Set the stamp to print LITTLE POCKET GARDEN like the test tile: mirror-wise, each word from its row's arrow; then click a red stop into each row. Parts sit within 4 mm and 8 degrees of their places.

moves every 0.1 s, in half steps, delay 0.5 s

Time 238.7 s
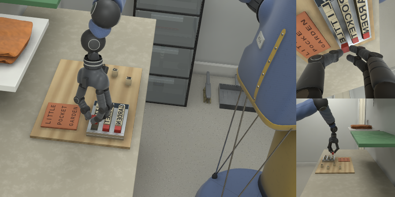C537 R482764566504598480586486451012t500482676i515519678m485513676e509640683

R504522499
R504520501
R501516503
R497508501
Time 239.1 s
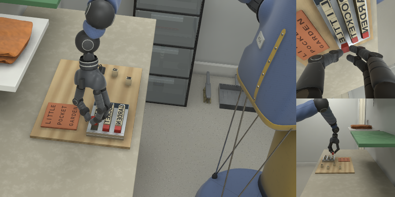C537 R482765565511597478585480451012t500482676i515519678m485513676e508643683

R496504499
R501502498500500506500
R507502498500500513500e504490493
R509502497502500513500
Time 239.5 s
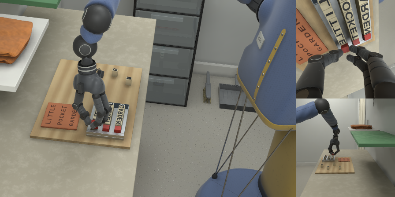C537 R482770566513597479585478452012t500482676i515519678m485513676e507646682

R508500496503500511500
R505500497
hold
hold
